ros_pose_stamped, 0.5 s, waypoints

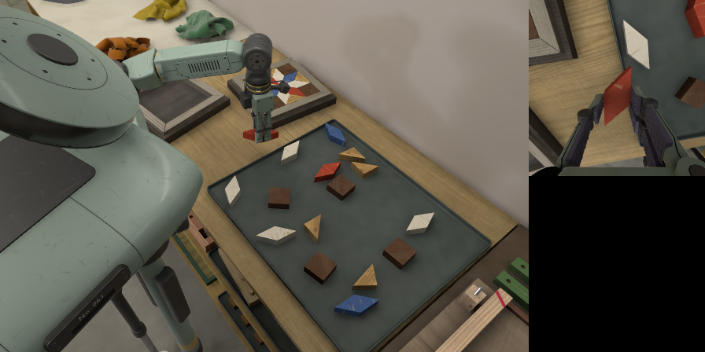R 625 4 104, 0 0 -100, -56 -83 0, 38. Base. Camera -64 -473 882, 54 36 -76, 55 -83 -1
pose: {position: {x: 0.6246, y: 0.0039, z: 0.1045}, orientation: {x: 0.956, y: -0.294, z: 0.001, w: 0.001}}
gripper: {position: 0.0378}
base: {forward: 0.0000, left: 0.0000, turn_left: 0.000}

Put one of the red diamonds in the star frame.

pose: {position: {x: 0.6338, y: 0.2031, z: 0.1052}, orientation: {x: 0.928, y: -0.373, z: 0.000, w: -0.003}}
gripper: {position: 0.0000}
